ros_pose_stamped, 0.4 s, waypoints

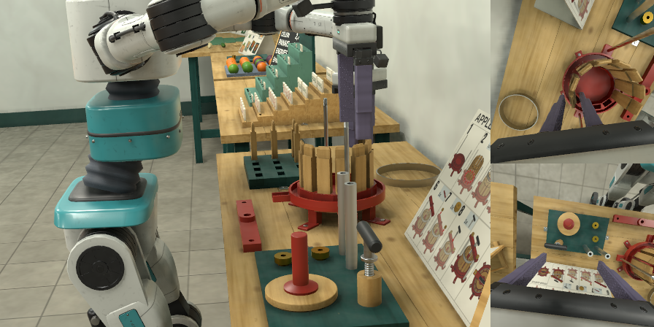R 450 -400 303, 0 0 -100, -1 100 0, 128. L 550 48 162, 0 0 -100, -86 -52 0, 36. Base. Camera 229 -1552 554, 3 97 -26, 100 -4 -5
right_pose: {position: {x: 0.4500, y: -0.4003, z: 0.3028}, orientation: {x: -0.005, y: 1.000, z: 0.001, w: 0.001}}
right_gripper: {position: 0.1280}
left_pose: {position: {x: 0.5495, y: 0.0477, z: 0.1616}, orientation: {x: -0.870, y: 0.492, z: -0.001, w: 0.001}}
left_gripper: {position: 0.0358}
base: {forward: 0.0000, left: 0.0000, turn_left: 0.000}

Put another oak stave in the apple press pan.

right_pose: {position: {x: 0.4498, y: -0.4000, z: 0.3029}, orientation: {x: -0.005, y: 1.000, z: 0.001, w: 0.001}}
left_pose: {position: {x: 0.5382, y: 0.0812, z: 0.2644}, orientation: {x: -0.858, y: 0.514, z: 0.001, w: 0.001}}
base: {forward: -0.0002, left: 0.0000, turn_left: 0.000}
